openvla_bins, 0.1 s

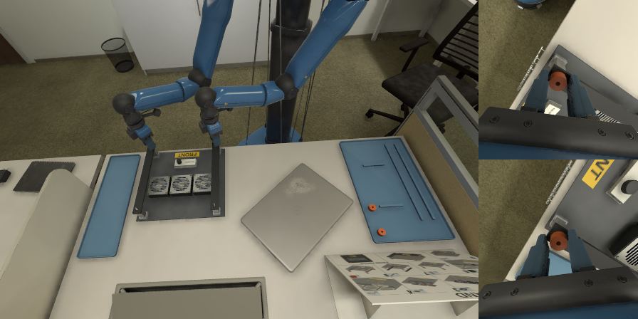R -380 -65 984, 6 56 83, 72 55 -42, 31. L -100 -82 975, 6 57 82, 43 73 -53, 31. Base. Camera 1598, -6 -56 -83

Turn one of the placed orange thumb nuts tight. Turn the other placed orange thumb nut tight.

128 128 128 126 106 95 83 128 128 128 126 105 94 83 128 128 128
